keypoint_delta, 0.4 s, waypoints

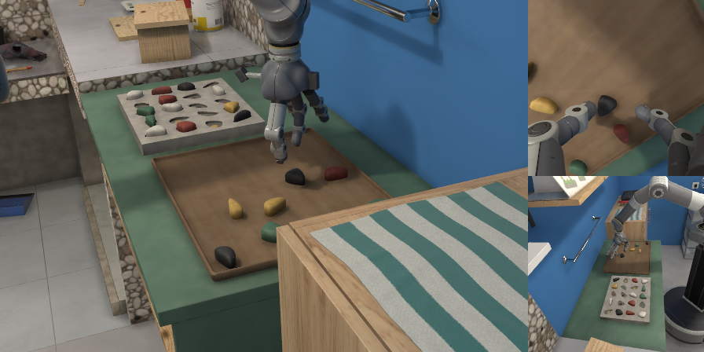R 20 550 1233, 0 100 0, 41 0 91, 57, tips 0 -41 176, 30 124 157, 0 39 178, -30 125 157. Base. Camera 628, -2 45 89, 100 5 0

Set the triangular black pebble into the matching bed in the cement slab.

R507522479505499502497499495t500500500i500499500m500501500r500501500 B500500501
